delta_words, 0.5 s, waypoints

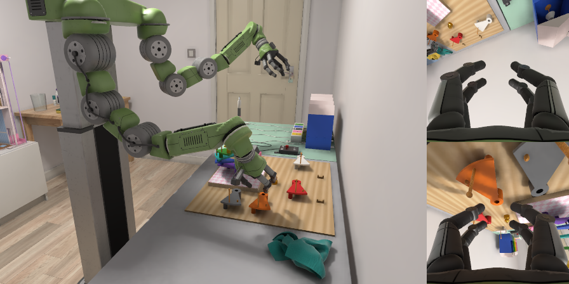R 145 442 905, 36 81 46, -78 -1 63, 44, tips 18 -30 146, 18 30 147, -18 30 146, -18 -30 146. L 308 139 1438, 46 71 -54, 76 0 65, 43, tips 18 30 147, 18 -29 146, -18 -30 147, -18 30 146. Base. Camera 1310, 0 31 95, 100 1 0

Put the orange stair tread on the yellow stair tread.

R right 23 down 45 away 26 tipright 1 close 1t500500500i500500500m500500500r500500500 L right 0 tipaway 0i500500500m500500500r500500500 B500500500
